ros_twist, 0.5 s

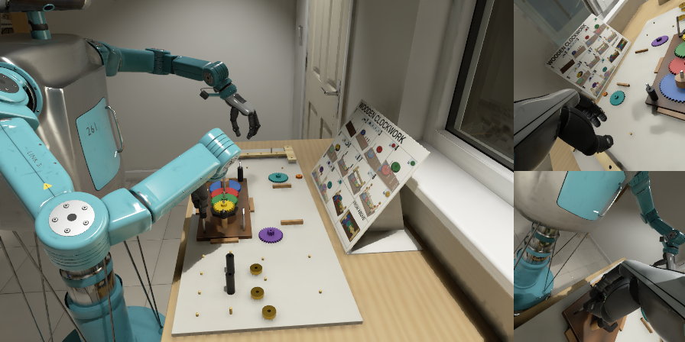R 386 -136 109, -3 7 -100, -34 94 8, 8, tips 14 34 124, 24 55 126, 6 59 125. L 504 272 134, 0 0 -100, -91 42 0, 26, tips 15 -26 124, 24 -67 126, 6 -68 125. Base. Camera 480 -863 564, 5 89 -45, 100 -6 -1

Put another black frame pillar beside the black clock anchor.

right_twist: {linear: {x: 0.001, y: -0.001, z: -0.020}, angular: {x: 0.00, y: 0.00, z: 0.00}}
right_gripper: {position: 0.000}
right_thumb: {thumb_x: 0.000, thumb_y: 0.007, thumb_z: -0.004}
right_index: {index_x: 0.000, index_y: -0.003, index_z: -0.001}
right_middle: {middle_x: 0.000, middle_y: -0.003, middle_z: -0.002}
left_twist: {linear: {x: 0.000, y: 0.000, z: 0.000}, angular: {x: 0.00, y: 0.00, z: 0.00}}
left_gripper: {position: 0.027}
left_thumb: {thumb_x: 0.000, thumb_y: 0.000, thumb_z: 0.000}
left_index: {index_x: 0.000, index_y: 0.000, index_z: 0.000}
left_middle: {middle_x: 0.000, middle_y: 0.000, middle_z: 0.000}
cmd_vel: {linear: {x: 0.000, y: 0.000}, angular: {z: 0.000}}
